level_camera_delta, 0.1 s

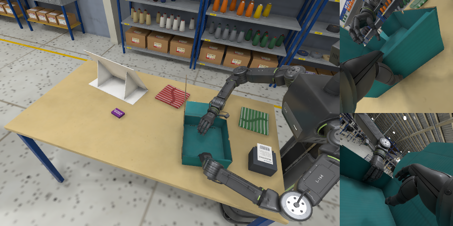R 243 791 627, -35 76 -54, -41 -64 -64, 60, tips 12 3 105, 18 75 105, 3 76 105, -11 76 102, -23 75 92. L 247 877 485, -2 99 12, -6 12 -99, 6, tips 13 -29 104, 17 -46 104, 4 -49 104, -11 -48 102, -25 -48 92. Base. Camera 906, 5 72 69, 100 -7 0

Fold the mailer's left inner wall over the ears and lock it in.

R498501500500500500501t500499500i500500500m500500499r500500500l499502499 L501519500500500496494t501486496i500503499m500500500r500501500l502502499 B500500500
